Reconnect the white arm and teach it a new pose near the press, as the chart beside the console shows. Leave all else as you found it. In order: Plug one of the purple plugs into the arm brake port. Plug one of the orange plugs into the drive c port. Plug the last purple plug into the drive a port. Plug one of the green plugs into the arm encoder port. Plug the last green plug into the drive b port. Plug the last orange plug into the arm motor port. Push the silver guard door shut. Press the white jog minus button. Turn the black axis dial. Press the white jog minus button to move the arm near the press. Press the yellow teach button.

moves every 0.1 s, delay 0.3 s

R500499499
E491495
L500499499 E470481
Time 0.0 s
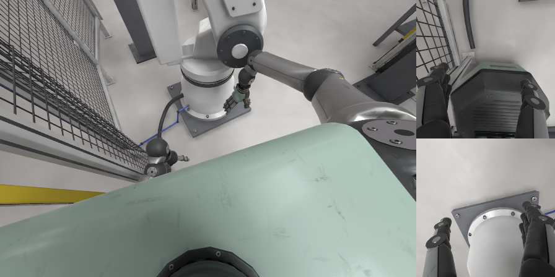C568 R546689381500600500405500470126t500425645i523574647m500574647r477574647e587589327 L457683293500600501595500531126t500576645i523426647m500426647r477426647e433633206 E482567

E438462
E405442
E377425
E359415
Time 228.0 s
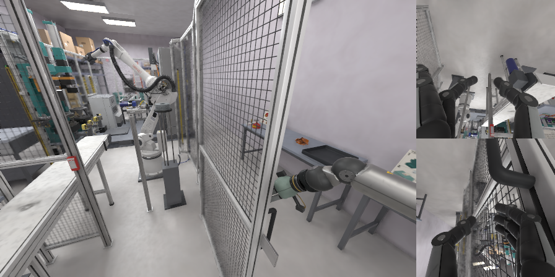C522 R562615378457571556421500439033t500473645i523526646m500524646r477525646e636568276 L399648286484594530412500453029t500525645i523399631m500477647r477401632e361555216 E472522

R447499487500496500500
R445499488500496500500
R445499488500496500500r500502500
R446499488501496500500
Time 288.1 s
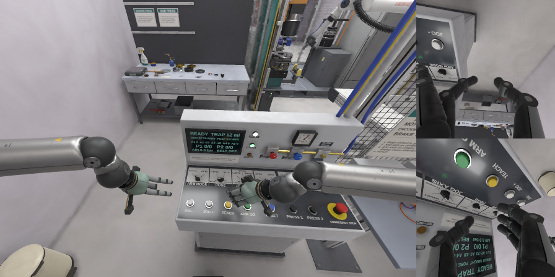C542 R534644329464582544422499437046t500467645i523531647m500531647r477531647e632565282 L439640329500594534400500500029t500525645i523399631m500477647r477401632e373547285 E500542

R514476492496510496500
R508485494497507498500e495493507
R504493497e498503503
Ri500501500m500501500e499503502
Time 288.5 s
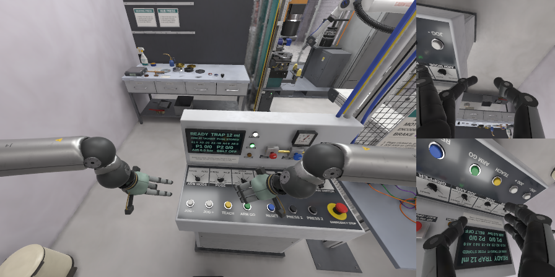C542 R542631324477587543411499454071t500455645i523544647m500544647r477544647e631554284 L439640329500594534400500500029t500525645i523399631m500477647r477401632e373548285 E500542

R501499499
hold
hold
hold
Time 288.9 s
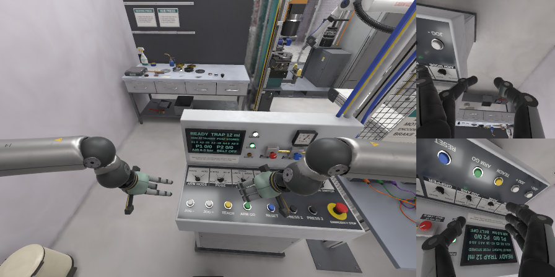C542 R544628324480588542409499458074t500453645i523545647m500545647r477545647e630552285 L439640329500594534400500500029t500525645i523399631m500477647r477401632e373547285 E500542

hold
hold
hold
hold
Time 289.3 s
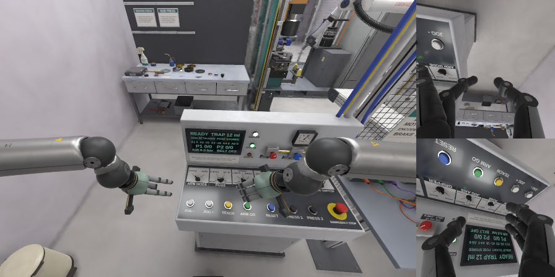C542 R544628324480588542409499458074t500453645i523545647m500545647r477545647e630552285 L439640329500594534400500500029t500525645i523399631m500477647r477401632e373547285 E500542

hold
hold
hold
hold
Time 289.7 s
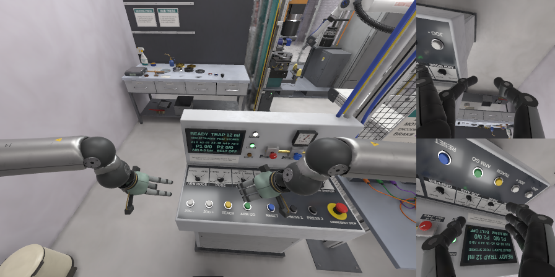C542 R544628324480588542409499458074t500453645i523545647m500545647r477545647e630552285 L439640329500594534400500500029t500525645i523399631m500477647r477401632e373547285 E500542

done
